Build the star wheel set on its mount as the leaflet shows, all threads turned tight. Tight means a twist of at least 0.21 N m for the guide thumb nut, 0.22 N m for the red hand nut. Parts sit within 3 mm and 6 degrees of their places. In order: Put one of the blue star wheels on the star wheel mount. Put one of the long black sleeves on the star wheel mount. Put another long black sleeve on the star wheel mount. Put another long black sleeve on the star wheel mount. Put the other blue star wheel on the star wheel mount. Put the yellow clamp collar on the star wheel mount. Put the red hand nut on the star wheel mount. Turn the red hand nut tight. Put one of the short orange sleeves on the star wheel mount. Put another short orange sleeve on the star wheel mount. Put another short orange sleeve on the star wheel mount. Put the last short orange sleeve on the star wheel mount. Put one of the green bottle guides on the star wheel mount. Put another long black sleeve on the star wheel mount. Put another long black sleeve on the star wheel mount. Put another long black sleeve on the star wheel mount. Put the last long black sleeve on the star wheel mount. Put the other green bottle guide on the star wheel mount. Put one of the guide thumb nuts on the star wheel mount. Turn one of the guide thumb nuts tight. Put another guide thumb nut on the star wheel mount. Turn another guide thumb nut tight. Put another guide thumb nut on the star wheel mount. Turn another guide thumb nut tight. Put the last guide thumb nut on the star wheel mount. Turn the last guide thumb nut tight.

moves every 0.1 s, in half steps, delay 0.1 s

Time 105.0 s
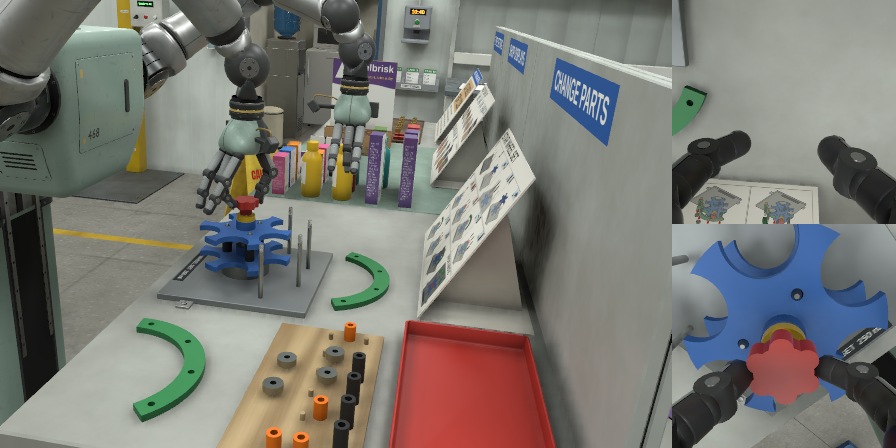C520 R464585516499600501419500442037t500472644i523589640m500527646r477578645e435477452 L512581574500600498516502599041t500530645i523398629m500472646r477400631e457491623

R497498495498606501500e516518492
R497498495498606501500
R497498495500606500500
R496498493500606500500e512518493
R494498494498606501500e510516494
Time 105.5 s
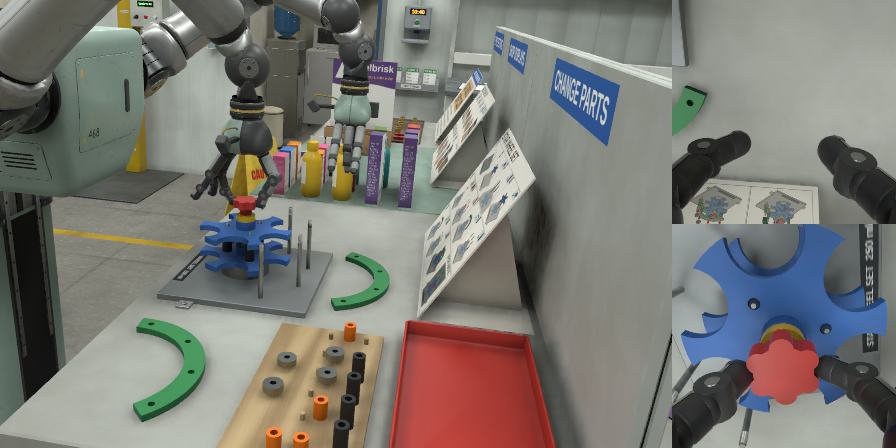C520 R464585516500600501407499536037t500471644i523589640m500527646r477578645e440483449 L512581574500600498516502599041t500530645i523398629m500472646r477400631e457491623

R495498496498606501500e513518494
R494498494500596500500
R492498495500578500500
R493498497501564502500
R498498497500560500500e506508499
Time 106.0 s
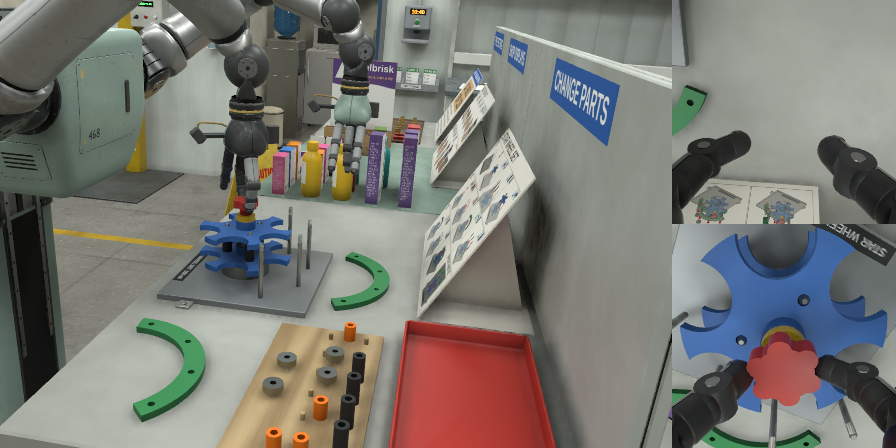C520 R464585516500600500470500595037t500472644i523589640m500527646r477578645e443487447 L512581574500600498516502599041t500530645i523398629m500472646r477400631e457491623

R499498498500560500500
R499498498500560500500
R499498498500560500500
R498498497500562500500
R498498497500550500500
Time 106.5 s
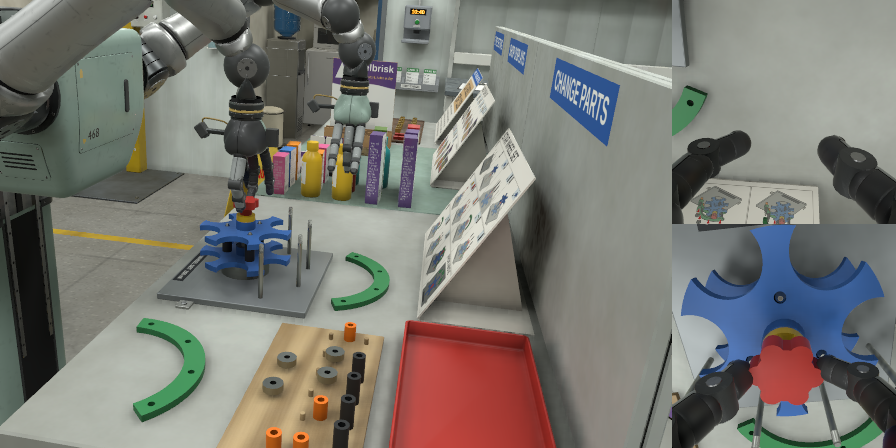C520 R464585516499600500524500597037t500472644i523589640m500527646r477578645e444490446 L512581574500600498516502599041t500530645i523398629m500472646r477400631e457491623

R504498495499526498500
R506498494
hold
hold
Rt500509498m500485496
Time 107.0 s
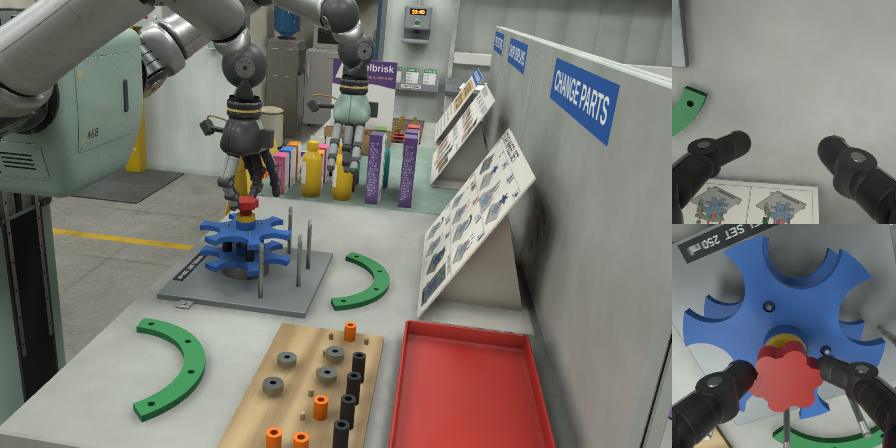C520 R463585516499600501544500590036t500473644i523589640m500527646r477578645e445491446 L512581574500600498516502599041t500530645i523398629m500472646r477400631e457491622

Rt500499500m500499500
Rm500501500
hold
Rt500499500m500499500
R497498499500500500500m500500499r500502499
Rt500495500i500503498m500503500r500505498
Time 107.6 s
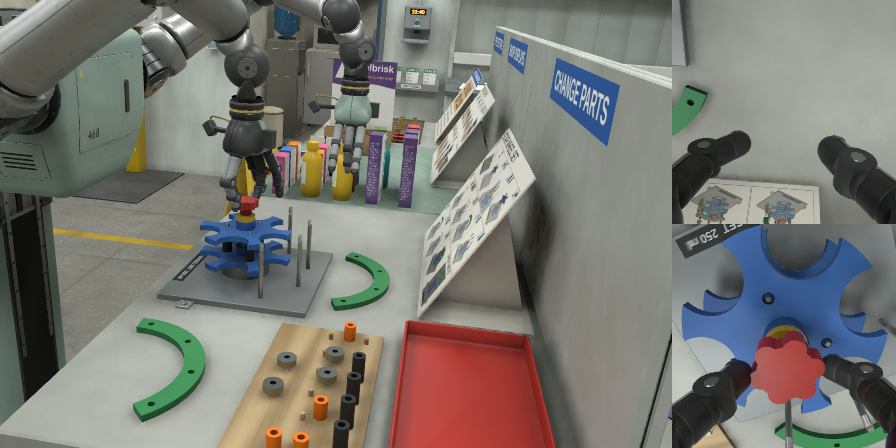C520 R464585515499600500546500589041t500471644i523589640m500530647r477578645e445491446 L512581574500600498516502599041t500530645i523398629m500472646r477400631e457491622

Rt500493500i500506495m500504499r500514493
Ri500509493m500504500r500516491
Rt500497500i500507495m500502500r500516490
Ri500507495r500511492
Ri500504497r500507494
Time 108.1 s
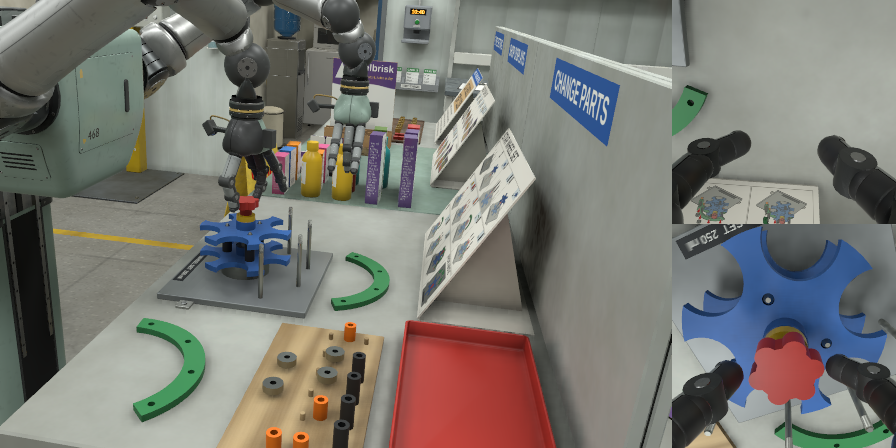C520 R464585516499600500545500589051t500465644i523594637m500534646r477595636e445491446 L512581574500600498516502599041t500530645i523398629m500472646r477400631e457491623

Ri500504496r500504496
Rt500500501
Ri500504497
R500486496t500503500i500506495m500497500r500501499e492488498
R504462488500498500500t500506500m500493500
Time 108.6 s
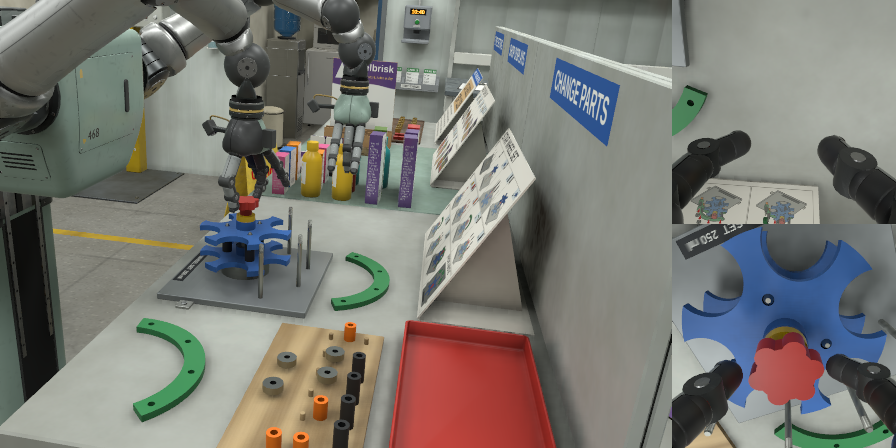C520 R464585516499600500545500589051t500465645i523597634m500534646r477602629e445491446 L512581574500600498516502599041t500530645i523398629m500472646r477400631e457491623

R521458470500494500500t500505500m500490500
R543482445500488500500t500505500m500495500
R561506424500484500500t500505500m500495500
R569518417500482500500t500505500
R568524420500482500500t500502499m500496499e496514472
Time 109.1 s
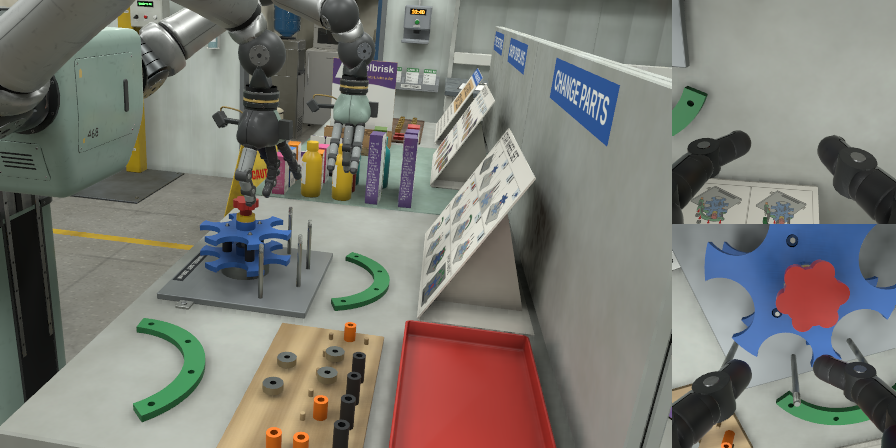C520 R473580505499600500538500593036t500471645i523602629m500525646r477602629e441489439 L512581574500600498516502599041t500530645i523398629m500472646r477400631e457491623

R565526419499484498500t500508498i500498502m500487496r500498502e498514478
R564528420499484498500t500500501i500500499m500499500r500501500e502518480
R565532422499482498500t500505499i500499501m500494499r500498502e508522486
R564536425500482500500t500499501i500502498m500506502r500501500e511522491
R563540423500482500500
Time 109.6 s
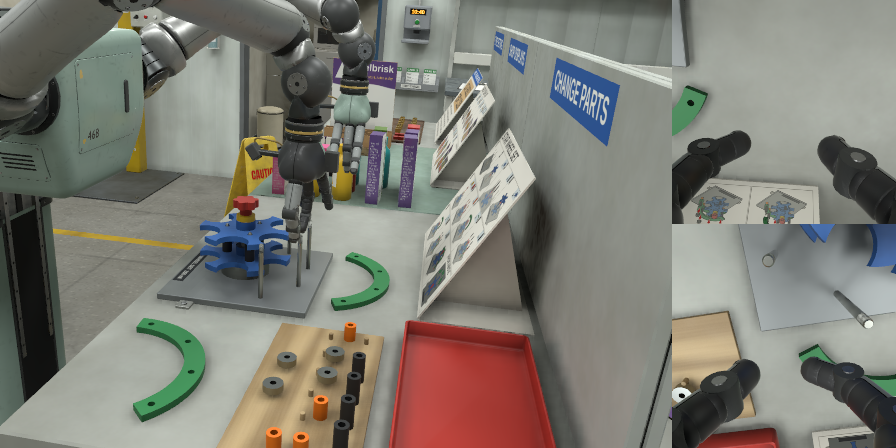C520 R492587483499600500522500597024t500476644i523600632m500518645r477602629e441493432 L512581574500600498516502599041t500530645i523398629m500472646r477400631e457491623

R562542426499484498500
R556544435499486498500
R547544443499486498500e524546497
R537544453499488498500r500502498
R526542465501490497500
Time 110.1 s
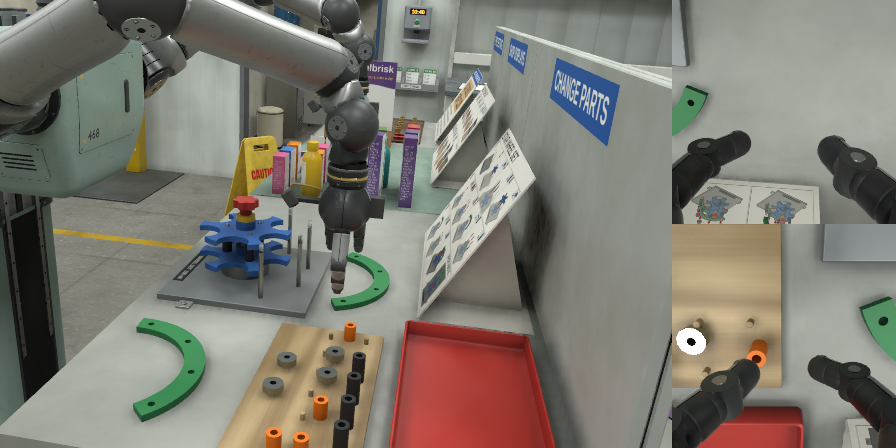C520 R509599465498600500508500600029t500476645i523601631m500522646r477601631e446502431 L512581574500600498516502599041t500530645i523398629m500472646r477400631e457491623

R516538481501492497500e517540497
R507528489499494498500e514536496
R501512494
hold
hold
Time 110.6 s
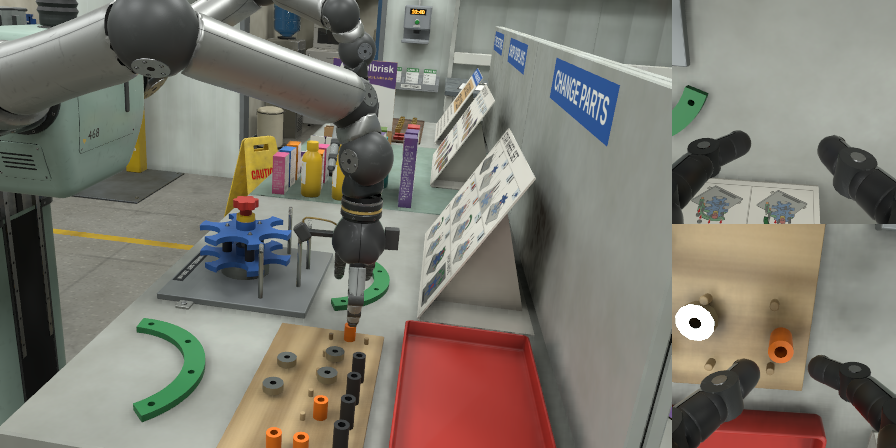C520 R513608459499600500501500600029t500476645i523601631m500523646r477601631e449510430 L512581574500600498516502599041t500530645i523398629m500472646r477400631e457491623

hold
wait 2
R498500501
hold
R497498502
hold
